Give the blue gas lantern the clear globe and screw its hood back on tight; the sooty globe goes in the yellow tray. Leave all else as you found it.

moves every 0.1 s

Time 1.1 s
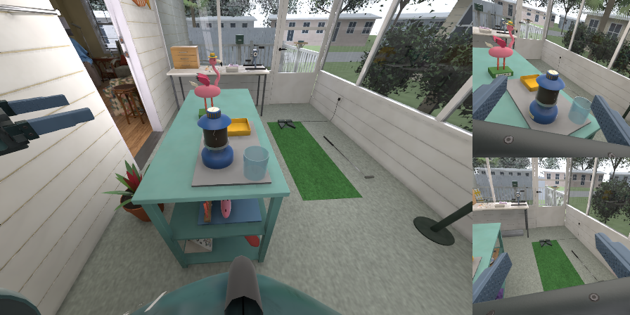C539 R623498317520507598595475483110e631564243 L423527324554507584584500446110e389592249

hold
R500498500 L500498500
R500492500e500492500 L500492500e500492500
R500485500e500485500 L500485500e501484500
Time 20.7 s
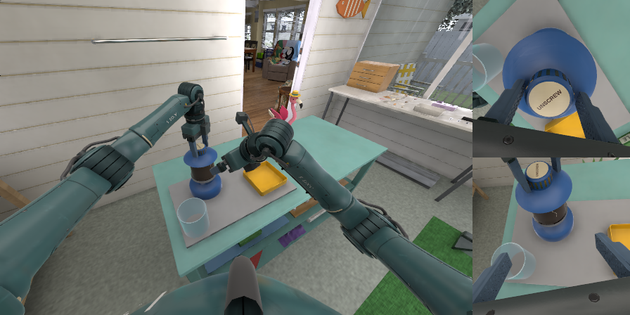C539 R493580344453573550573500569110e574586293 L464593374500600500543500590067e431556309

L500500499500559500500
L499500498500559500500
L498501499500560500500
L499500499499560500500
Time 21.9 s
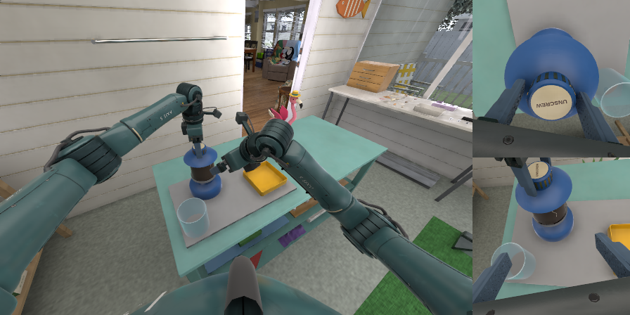C539 R493580344453573550573500569110e574586293 L462593374500600500511500401067e426550310

L499500501499560500500
L499499501500559500500
L500500501500559500500
L501500501499559500500
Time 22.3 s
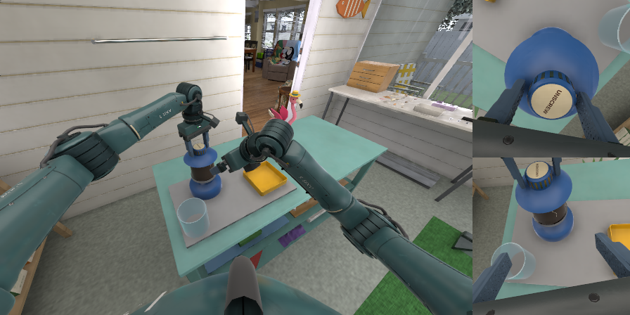C539 R493580344453573550573500569110e574586293 L462593374500600500431500427067e425548310

L501500502499559500500
L501500502500558500500
L500500501500547500500
L500500500500534500500
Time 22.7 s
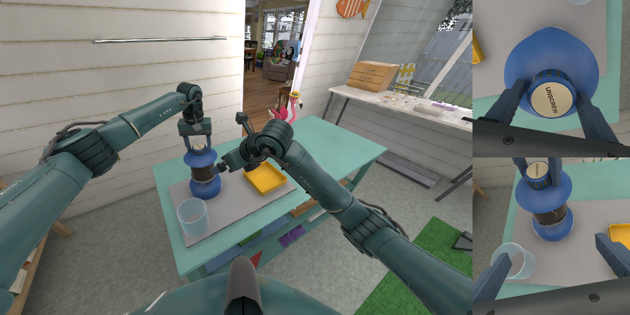C539 R493580344453573550573500569110e574586293 L462593375500600500400500493067e426546310

L501500500500518500500
hold
hold
hold
L500500500500500500477
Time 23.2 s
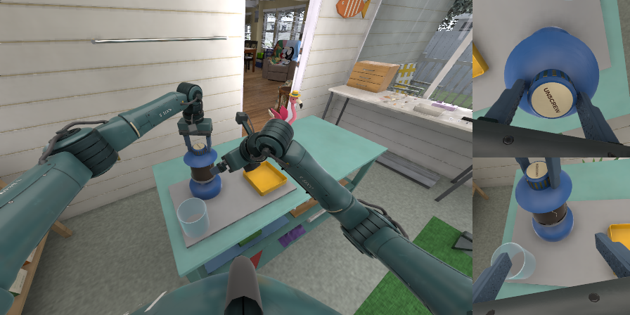C539 R493580344453573550573500569110e574586293 L463593375500600500400500503067e426546310

hold
hold
hold
hold
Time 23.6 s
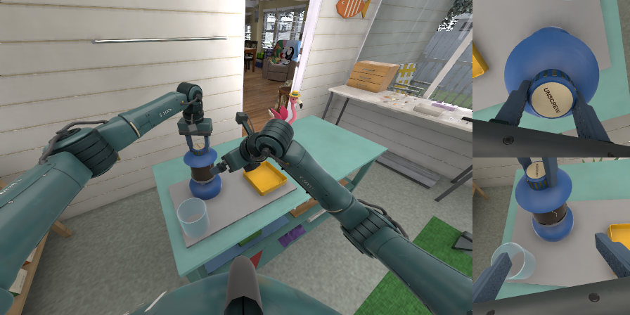C539 R493580344453573550573500569110e574586293 L463593375500600500400500503053e426546310

hold
L499500500500493500500e501505500
L499500500500480500500
L499500500500465500500
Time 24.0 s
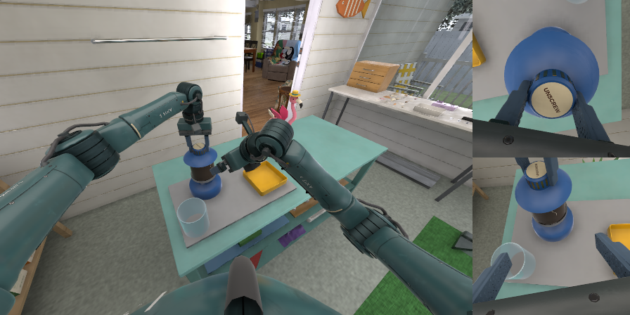C539 R493580344453573550573500569110e574586293 L462592375500600500401500484053e426547310

L499500499500451500500
L499500499500444500500
L500500498500442500500
L500500498501442500500
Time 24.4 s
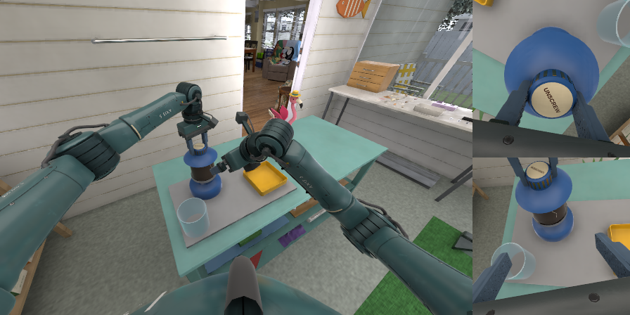C539 R493580344453573550573500569110e574586293 L462592374500600500443500418053e426548310

L501500498501441500500
L502500498501441500500
L503500499501441500500
L503500499501442500500
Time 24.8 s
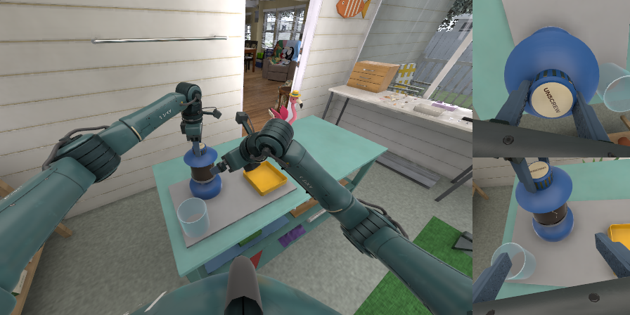C539 R493580344453573550573500569110e574586293 L462592374500600499525499403053e426549310

L504500500501441500500e503507499
L504500500502442500500e502509499
L504500501502442500500
L504500502502442500500
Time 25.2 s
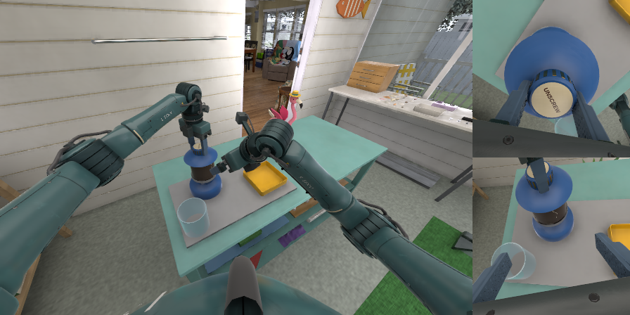C539 R493580344453573550573500569110e574586293 L462592373501600499589499455053e427552310

L504500502502441501500
L504500503502441501500
L503500503501441501500
L503500503501442501500
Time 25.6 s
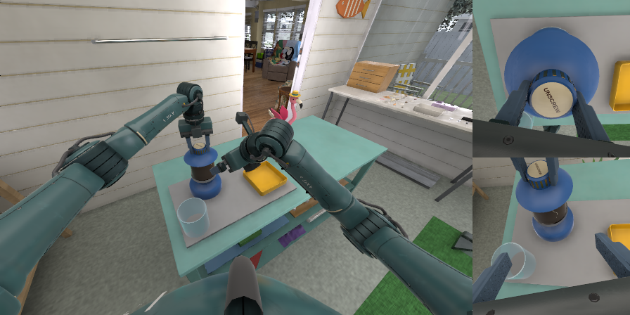C539 R493580344453573550573500569110e574586293 L463592374501600499592500539053e428553310

L502500503502442501500
L501500504501441501500
L501500504501441500500e508505501
L501500504501441500500e508507500
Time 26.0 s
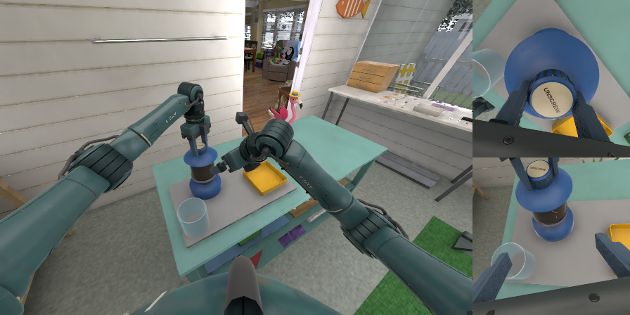C539 R493580344453573550573500569110e574586293 L463593374500600499531501595053e430555310

L500500504501442500500
L499499504501448500500
L499499503501459500500
L499499502501474500514
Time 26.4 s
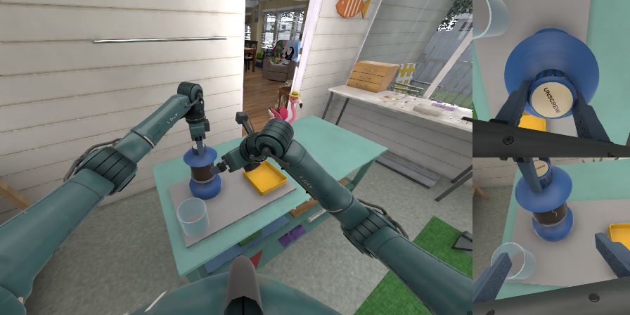C539 R493580344453573550573500569110e574586293 L463592374500600499465501594053e432557309

L500499502501488500500
hold
hold
L500500500500508501500
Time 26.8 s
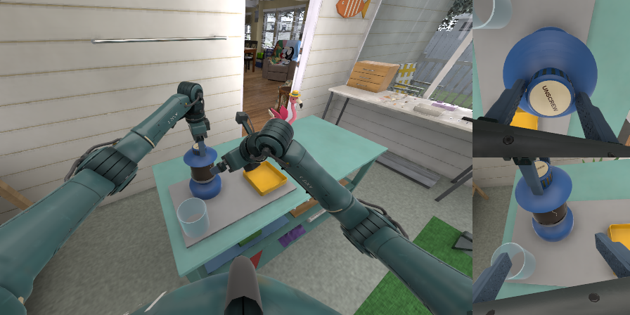C539 R493580344453573550573500569110e574586293 L463592375500600500460500592067e432557309

L500500500500521501500
L500501499500536500500
L500500499500548500500
L501500499499556500500
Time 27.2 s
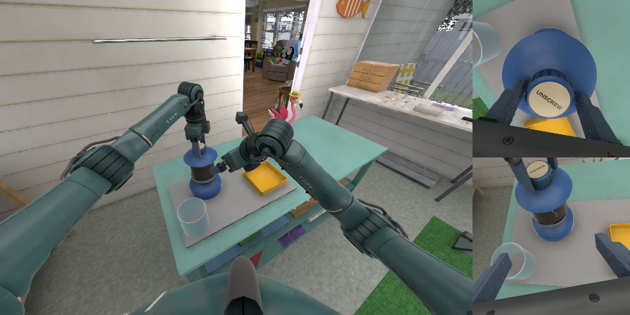C539 R493580344453573550573500569110e574586293 L464592375500600500516500599067e431556309

L500500499499558500500
L499500498500558500500
L499500498500559500500
L500500499500559500500e498499500
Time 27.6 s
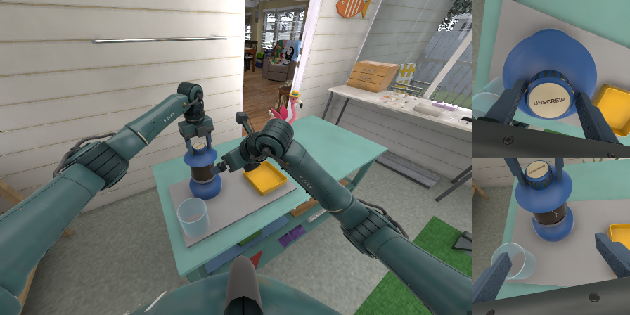C539 R493580344453573550573500569110e574586293 L463592374500600500585500553067e429553310

L500500499499559501500
L499500499499559501500
L498500500500558500500
L498500500500558500500
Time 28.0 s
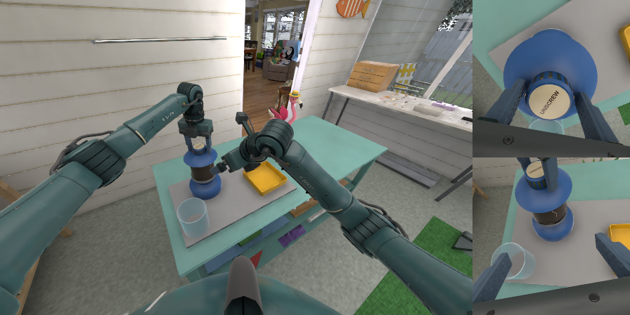C539 R493580344453573550573500569110e574586293 L463592374500600500596500471067e427552310

L499500500500559500500
L499500500499559500500
L498500500499558500500
L498500501499559500500
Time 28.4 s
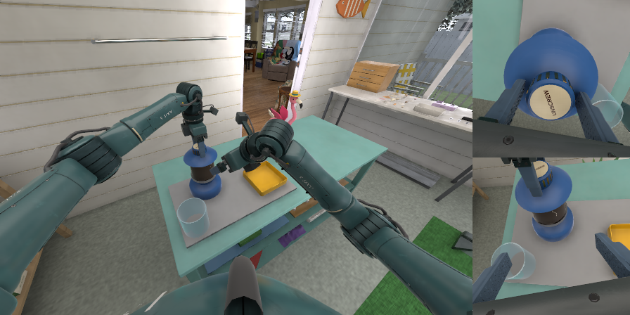C539 R493580344453573550573500569110e574586293 L462592374500600500541500409067e426550310

L499500501500559500500
L500500501500559500500
L500500501500558500500e501500501
L500500502499558500500
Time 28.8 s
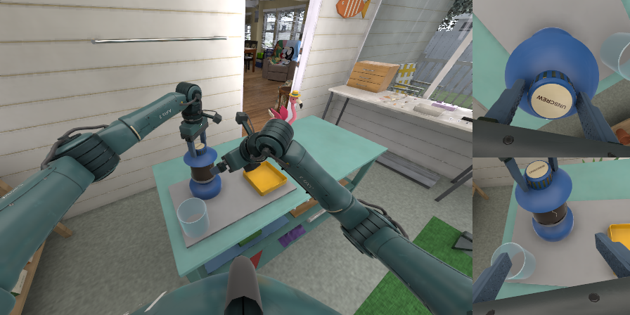C539 R493580344453573550573500569110e574586293 L462592374500600500458500409067e425548310

L500501501499559500500
L500500501500559500500
L501500501500559500500
L501499501500552501500
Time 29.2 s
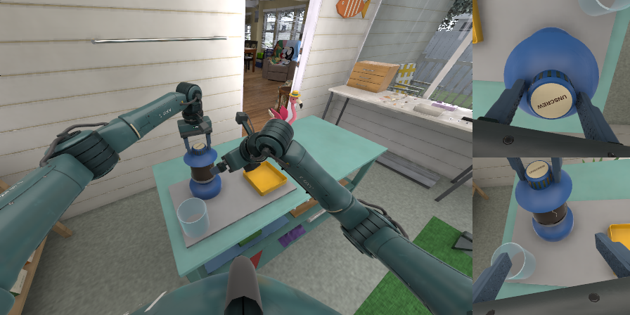C539 R493580344453573550573500569110e574586293 L462592375500600500404500471067e426547310

L501500501500541501500
L501500501500526500500
L500500500499512500500
L500500500
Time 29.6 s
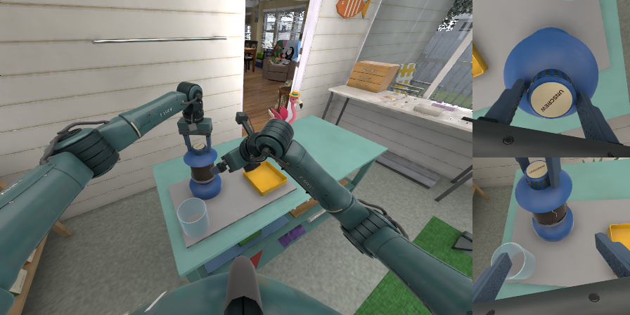C539 R493580344453573550573500569110e574586293 L462592375500600500400500503067e426546310

L500500500500500500500
hold
hold
L500500500500499500477
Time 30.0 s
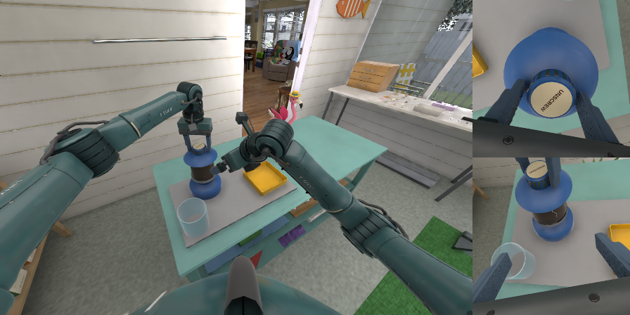C539 R493580344453573550573500569110e574586293 L462592375500600500400500503067e426546310

hold
L500500500500500500500
hold
hold
hold
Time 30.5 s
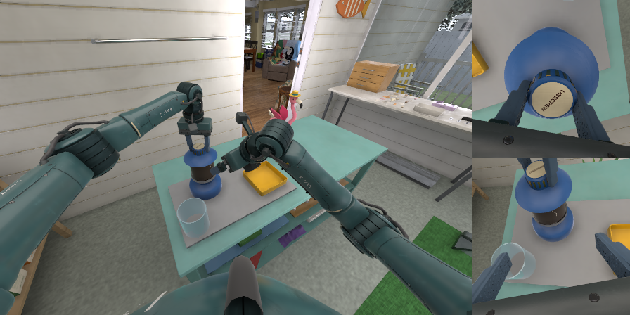C539 R493580344453573550573500569110e574586293 L463592375500600500400500503054e426546310

L499500500500493500500
L499501500500480500500
L499501500500465500500
L499501499500451500500
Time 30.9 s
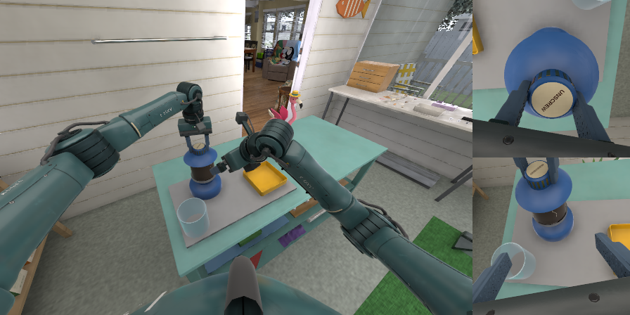C539 R493580344453573550573500569110e574586293 L462592375500600500406500467054e426546310

L499501499501444500500
L500501498501442500500
L500501498501442500500e499508499
L501501498501442500500
